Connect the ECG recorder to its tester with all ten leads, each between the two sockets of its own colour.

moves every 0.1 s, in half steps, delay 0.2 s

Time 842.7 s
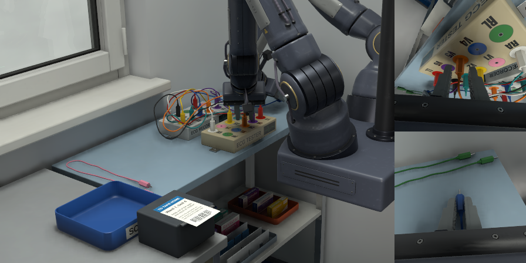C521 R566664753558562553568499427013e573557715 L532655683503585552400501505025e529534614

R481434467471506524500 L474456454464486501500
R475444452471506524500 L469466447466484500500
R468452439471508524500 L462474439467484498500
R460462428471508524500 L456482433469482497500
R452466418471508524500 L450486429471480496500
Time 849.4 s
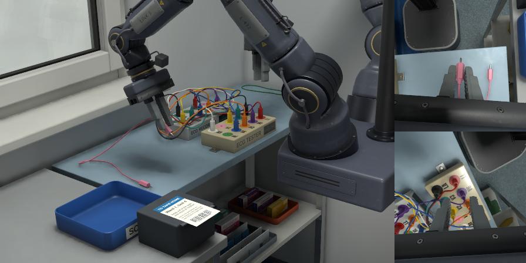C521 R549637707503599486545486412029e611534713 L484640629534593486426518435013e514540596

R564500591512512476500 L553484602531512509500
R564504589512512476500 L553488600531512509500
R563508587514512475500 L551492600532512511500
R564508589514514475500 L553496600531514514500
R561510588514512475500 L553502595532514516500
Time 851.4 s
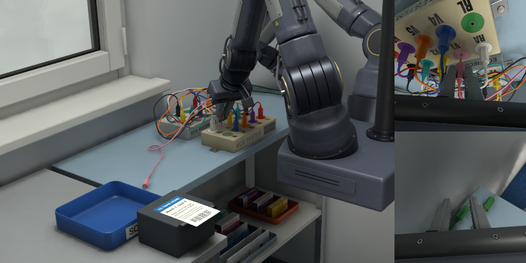C521 R594665774583556506508500400029e581572735 L517656686480583552407500464013e544534631

hold
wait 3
R499496496
hold
hold
hold
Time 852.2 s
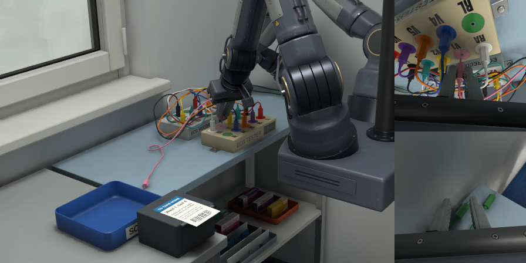C521 R593666774583556506508500400029e580572735 L517656686480583552407500464013e543534631

R502510499 L499504498
R503520501502500499500 L497508499
R503524501 L499510498
R502522499 L501508497
R501520497 L501510497
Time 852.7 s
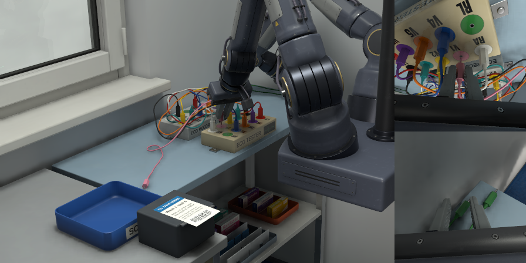C521 R594669774583556507508500400029e579575735 L516658686480583552407500464013e543535633

R501514497 L499512498
R501508497 L501514497499500498500
R502502499500500500471 L501516497
L500520496497500499500
L502526495495500498500
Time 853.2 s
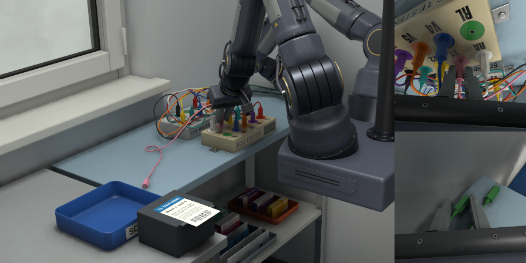C521 R594673774583556507508500400029e578578736 L516660686480583552407500464013e542537636

R499498498 L502528495
L502524495
hold
L502520495495500498512
L501510497497500499500
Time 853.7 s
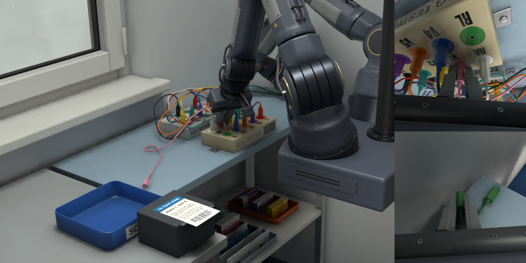C521 R594673774583556507508500400013e578578736 L516663686480583552407500464013e541539638

L501504497498500501500
L501502497
hold
hold
hold
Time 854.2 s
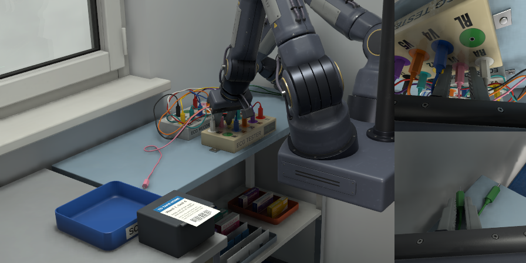C521 R594673774583555507508500400013e579578736 L516663686480583552407500464025e542539638

L500498500
hold
hold
hold
R499468498500500504500 L503472492499502496500
R499438496498500511500 L507448485495504491500
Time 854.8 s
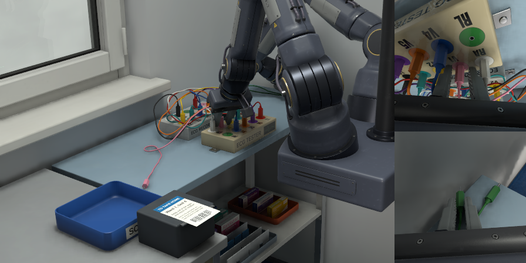C521 R594673774583556507508500400013e579578736 L516663686480583552407500464025e542539638

R493420494500500522500 L504440477486504486500
R488422490498502529500 L499448475478508483500
R475426484498502533500 L489452470475510479500
R462434478498502535500 L482458464473510480500
R444440470499504537500 L479464455471510481500
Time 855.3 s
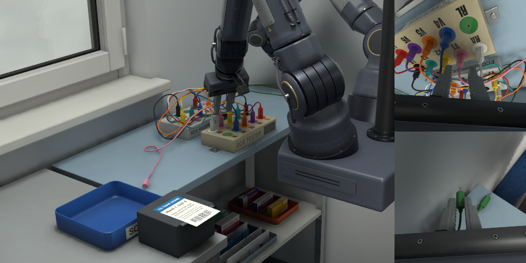C521 R590654772569572505507500400013e591557731 L516649681494592540405507469025e527533610

R428448463499506537500 L476472447470512482500
R417456455500506534500 L466478438466514485500
R411464452499506532500 L457486431465514487500
R409472451499504530500 L451492427467512491500
R406476450500504528500 L444496421466512494500
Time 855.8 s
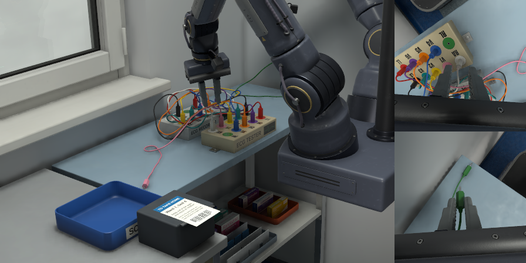C521 R570641762543590503503502400013e600545724 L507642666511599511404514476025e520536600

R405480448502506527500 L441500418466514496500
R401482448502506527500 L438504415465516498500
R403486447501506525500 L438508415466516500500
R404488449501504525500 L438508416467514502500
R404490449502504527500 L442512419465516505500
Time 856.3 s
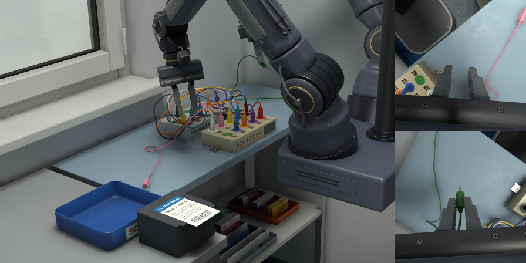C521 R544636748519598502497503400013e597543719 L491642644514597479402511485025e515540601

R405492448502504527500e478506493 L444514425465516505500
R405494446502504527500 L449516432466516506500
R403496447502506529500 L453520437466516506500
R405502448503506531500 L459524447466516506500
R407506446504504533500 L463526454466514506500
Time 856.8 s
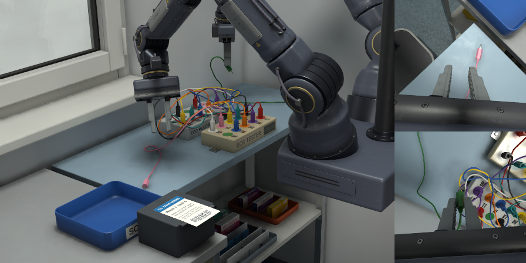C521 R517635734494600504492503400013e591544716 L476647624506585448400505497025e509545607

R414512449505504535500 L471532464466512506500
R428518457505504536500 L480538471466510506500
R444528466504504539500 L487542482466508506500
R460538474506504538500 L494546489468506506500
R478548483506502532500 L499546496478504504500
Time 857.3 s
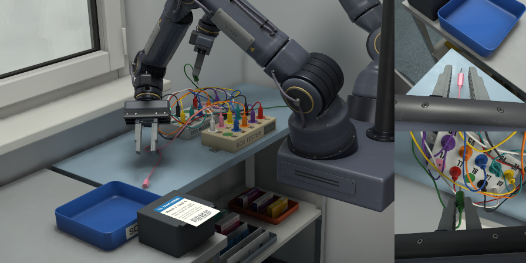C521 R495639722463592508487503401013e585545711 L468657615496565424400501507025e502557621

R491556488504502526500 L501544497490502502500
R499556492503500518500 L502530499
R501548497 L502510499
R502530499 L502500499
R502512499
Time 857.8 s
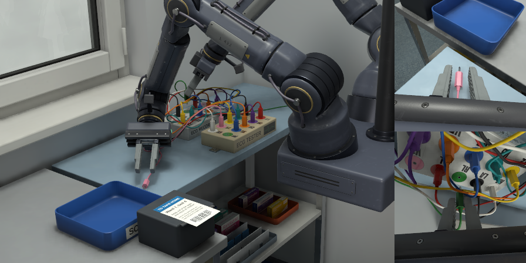C521 R492652719445583511485504401013e579546705 L468666614493556417400500508025e499567629

hold
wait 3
R503498503
hold
hold
hold
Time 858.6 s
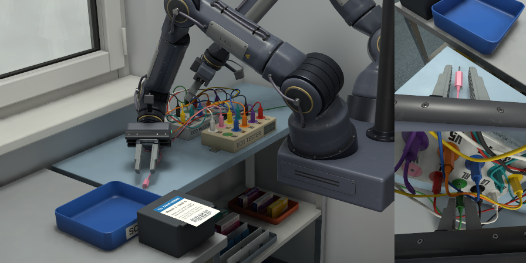C521 R492655719445583512485504401013e576548705 L468666614493556418400500508025e499567629

R502502499 L503508501
R502506499498500501500 L503520503
R502508499 L503524501
R502510499 L502524499
R502512499 L502518499
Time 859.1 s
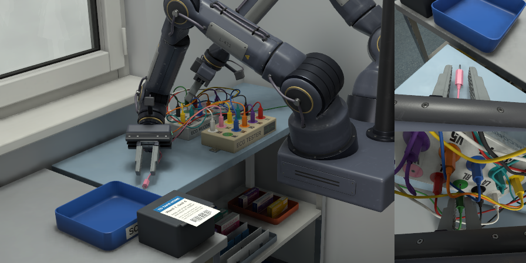C521 R492656719445583511485503401013e576549706 L468669615493556418400500508025e498570630

R502510499 L502514499
R502506499
hold
hold
hold
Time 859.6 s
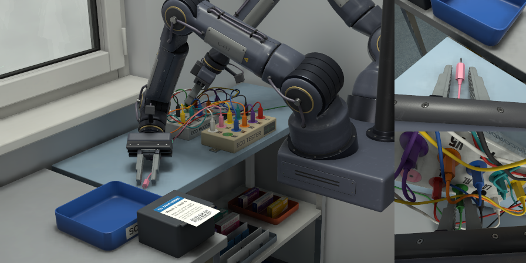C521 R492658719445583511485503401013e575550706 L468673615493556417400500508025e497572632

R504510499 L503498501498500501475
R504518499501500497500
R506526498500500496500
R506530500
R506530500498500494500 L500500500
R508530499
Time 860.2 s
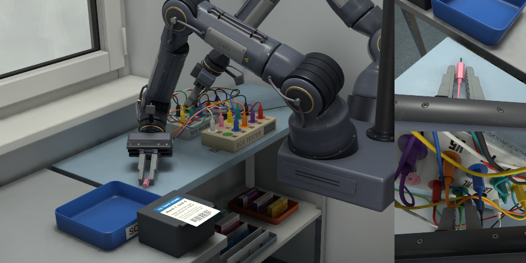C521 R492660719445583511485503401013e573551705 L468673615493555417400500508013e497573632

R508530499
R508526499500502494512
R506514498500502496500
R504502499499500498500
R504500499499500498500
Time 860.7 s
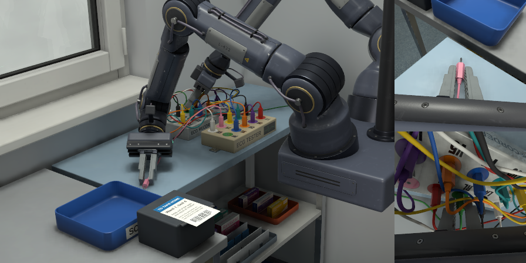C521 R492661719444582511485503401013e572551705 L468673615493555417400500508013e497573632

hold
hold
hold
hold
hold
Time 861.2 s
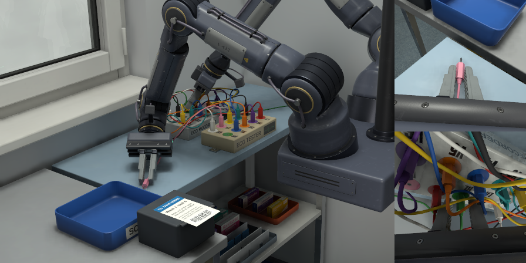C521 R492661719445583511485503401025e573551705 L468673615493555417400500508013e497573632

hold
hold
R501498497
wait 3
R507470497501500497500 L502468499506500500500
R516440496499500492500 L503436501515500499500
R525428497497498480500 L507416508525498497500
R534432504495496470500 L510414520533498496500
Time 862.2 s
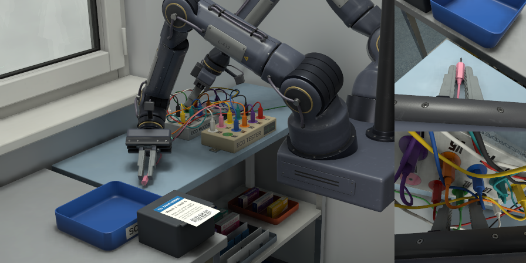C521 R493655718447584511485503401025e577548706 L468666615493559420400500508013e499566628

R540440509495494465500 L512422538536500495500
R547450512495492465500 L519434555535500491500
R556460517495490465500 L525444576537500490500
R566472522497488465500 L528454590535500491500
R576480525497488465500 L532462601533500490500
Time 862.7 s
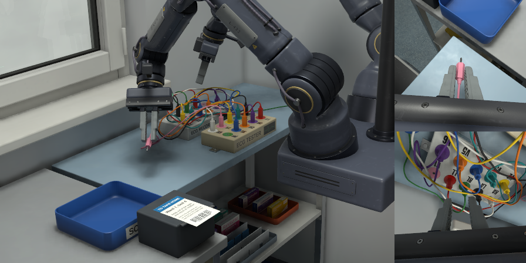C521 R503641721472596506491503400025e586544712 L471648625497580441400503508013e507549614

R582484531498488467500 L531470604529502491500
R588490535500486466500 L534476607527502492500
R595496537500484466500 L535480609526502490500
R598500538502484467500 L534484607524502491500
R601504541504484466500 L533486609525504493500
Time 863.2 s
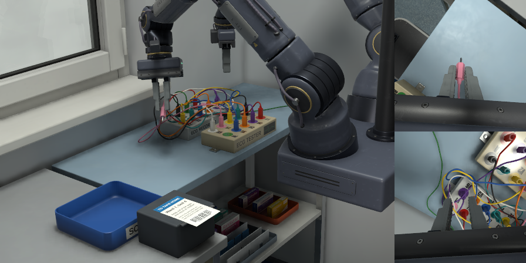C521 R524636729503600502505502400025e591543715 L479639653504594466401509511013e510545613

R600508539504486466500 L535488609525504493500
R598512540504486466500 L535488609525504493500
R594514539504486466500 L533492609525504493500
R588516535506486466500 L533494609525504493500
R581520533509486467500 L534498607526504495500
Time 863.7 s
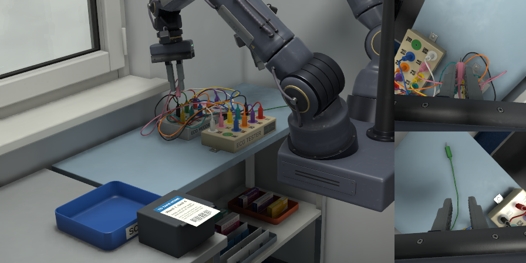C521 R553639741535593509521501402025e596542717 L489636687512599490403513518013e510551624

R577526529509486467500 L535500611528504494500
R565530525509488467500 L534502611530504495500
R555536522511490466500 L535506611535504495500
R541542517511492466500 L531516598535502497500
R530550510511492466500 L527522584538502498500
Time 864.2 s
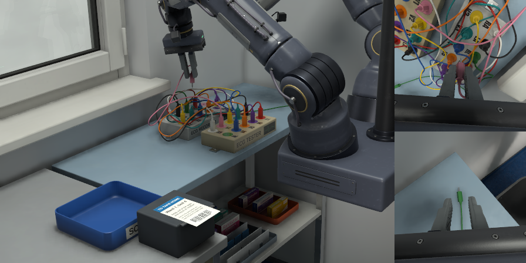C521 R570646748558579520532500405025e592545719 L497636714517598512404513524013e509557634

R519556506511494468500 L522532564539500500500
R510560503511498472500 L516540543539498502500e472520483
R504556500509500484500 L511548524536496504500
R501548497 L508554510529494504500
R503526497500500500500 L505556502516496503500
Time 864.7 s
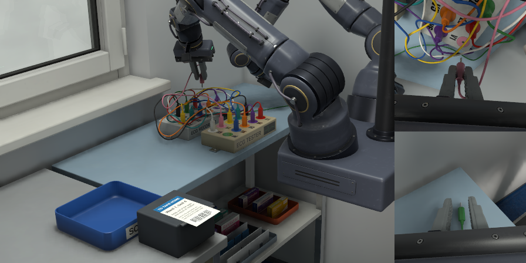C521 R576662751577556530536500407025e572564720 L503646733516587547404503527013e504563635

L502550499505498502500
L501530497
hold
R501500497
hold
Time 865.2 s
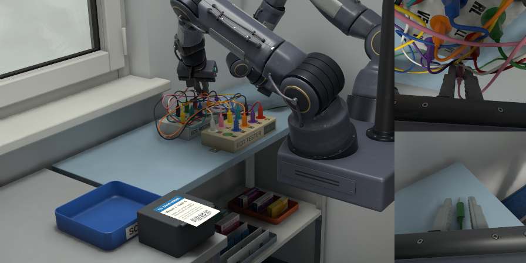C521 R577666751578556530536500407025e571566721 L504656734514583553403500525013e502567635

hold
hold
hold
hold
hold
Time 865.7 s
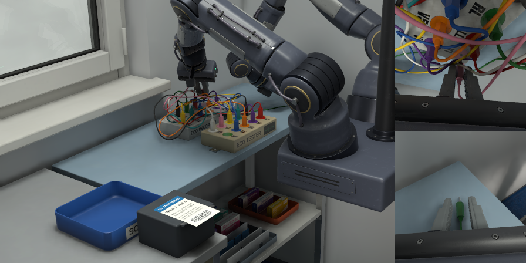C521 R577666751577556530536500407025e570566721 L504656734514584553403500525013e502567635

hold
hold
hold
hold
hold
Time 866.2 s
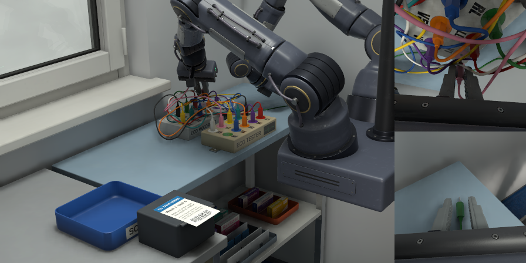C521 R577666751577556530536500407025e571566721 L504656734514584553403500525013e502567635

hold
hold
R501508502500498500500 L508500503499500498500
R501518502 L511502507500500496500
R501524502 L510504505
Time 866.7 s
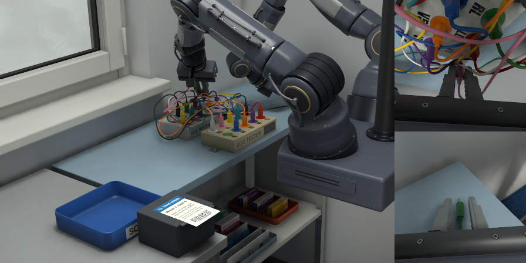C521 R576667751577556530536500407025e570567721 L504656734514584553403500525013e502567635

R501524502 L504506500
R502520499 L499504496
R502514499 L493500494
R501506497 L493498494
Re503504507 L495498493
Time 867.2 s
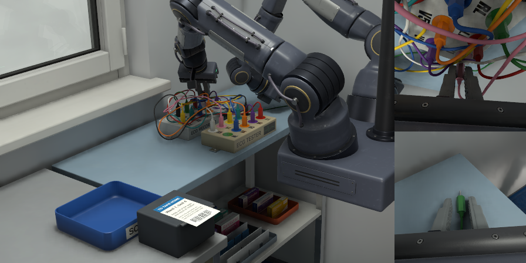C521 R576672751577556530537500407025e568571722 L505658735515583553403502525013e502569636

L498502494
L499506498
L500510500
L501508497
L501506497
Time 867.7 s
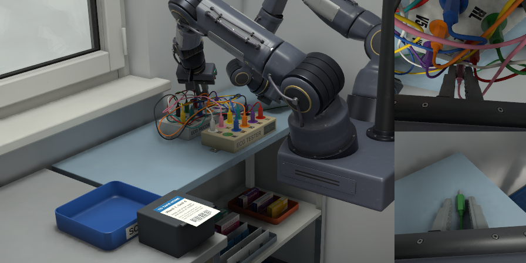C521 R576673751577556530537500407025e568572723 L504659734516583553403502525013e501570635

R500500500
hold
hold
R502498499501500502475 L501512497496500501500
L500522496
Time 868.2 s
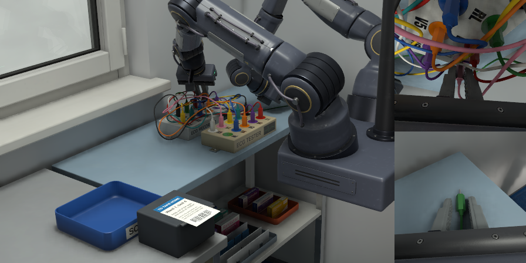C521 R576673751577556530537500407025e568572723 L504659734516583554403502525013e500570635

L500530496496500501500
L500536494494500500500
L500536494
L500532496
hold
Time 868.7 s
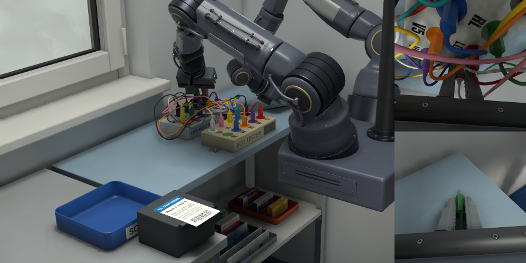C521 R577673751577556531537500407013e568572723 L503662734515583553403502526013e500571637

L500528496496500500512
L501516497
L501506497498500501500
R500500500500500500500 L502502499
hold
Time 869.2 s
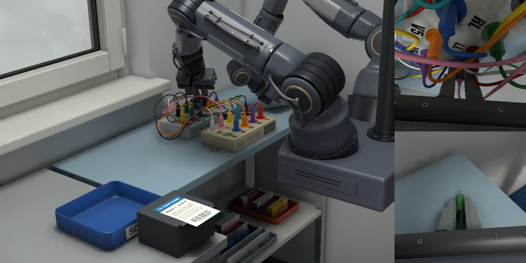C521 R577673751577556530537500407013e568572723 L503662734516583553403502526013e500572636

hold
L503500497500500500500
hold
L501500497
hold
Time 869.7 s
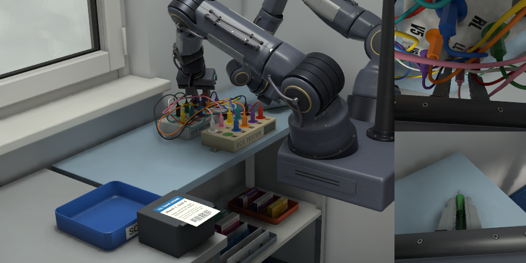C521 R576673751577556530537500407013e568572723 L503662734516583553403502526025e500572636

hold
R501470497500500504500 L499468492
R501438497496500512500 L497434486
R498420490491498523500 L498408477502496499500
R494420485489498528500 L499402468502492499500
R486426475486498531500 L495408453503486501500
R478434464485496534500 L494420434501480502500
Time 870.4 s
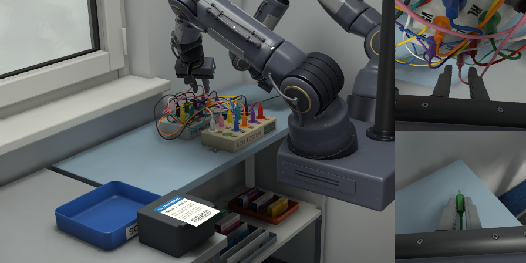C521 R576662751571564529537500407013e577559722 L503651731515583553403502525025e502564631

R468444450487494533500 L493442413500474500500
R460450438487494533500 L495462401502470499500
R451460427484494532500 L493482396502470499500
R444466419484494532500 L495490395502470499540
R440472416485494529500 L494498393501470502540
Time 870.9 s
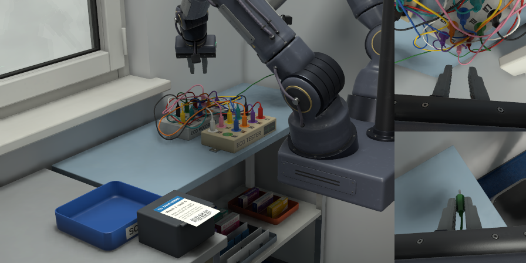C521 R567644738544587521542500409013e600539715 L501632709502582557400501501025e514541608

R441476411485492529500 L496502393501468502540
R441482411485492527500 L496504399500468500540
R437484408485492527500 L497504407500468500538
R436488409485494527500 L497504430501474502500
R437490408485494527500 L500504455501482502500
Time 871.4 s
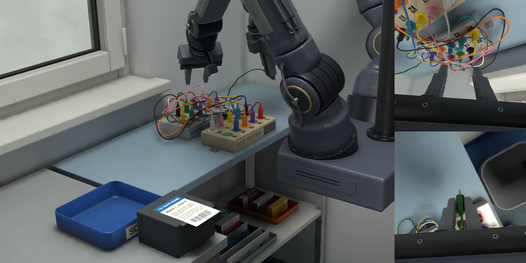C521 R551637714518598510548500412013e604535710 L499632681484582556404501472054e529531592

R437496408483492528500 L500502478501490502500
R437498408483492528500
R439502412482494530500
R444508419480492531500
R452514430477492530500
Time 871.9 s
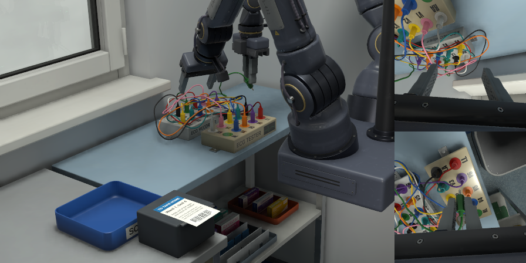C521 R533636689492600495554500416013e601535708 L499632673477581554408500460070e534529591

R461522442479494529500
R473532457480496531500
R481542467478498532500
R490550480480498527500
R496556491484498521500
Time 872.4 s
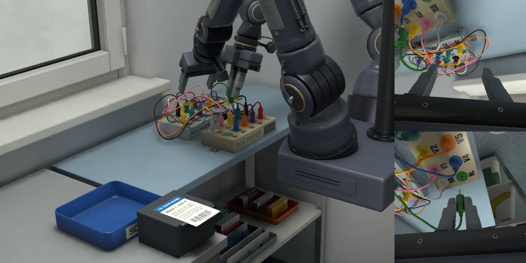C521 R522641674469592477558500419013e597538711 L499632673477581554408500461070e534529591

R501558497492500512500
R502550499498500505500
R502528499
R502508499
hold
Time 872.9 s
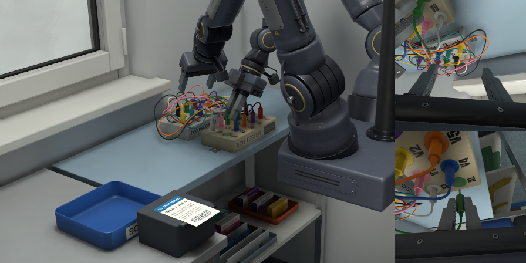C521 R521656671455583467559500419013e588546717 L499633673477581554408500461070e534529591

hold
R501502502
R501504502499502503500
R501506502
R502508499
